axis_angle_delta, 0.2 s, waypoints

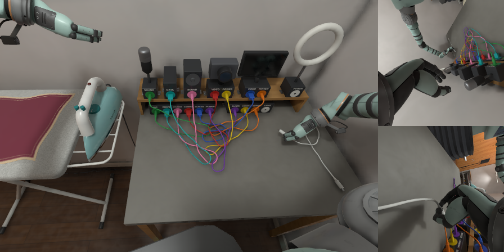R 370 -527 42, 40 13 -91, -29 96 1, 0, tips 15 30 90, 16 44 92, 5 38 53. L 637 46 380, 53 -66 -53, 78 63 0, 20, tips 13 -23 105, 18 -55 105, 4 -56 105. Base. Head -19 46. Camera 121 -28 607, 57 -22 -79, -32 -95 3

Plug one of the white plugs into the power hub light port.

right position: 7.9 -0.4 -1.5; rotation: -0.02 -0.05 -1.00 33.3; gripper: 0.0; thumb: 0.1 0.6 -0.2; index: 0.1 -0.6 -0.3; middle: 0.0 0.0 0.0
left position: 0.0 0.0 0.0; gripper: 2.0; thumb: 0.0 0.0 0.0; index: 0.0 0.0 0.0
base: 0.0 0.0 0.0
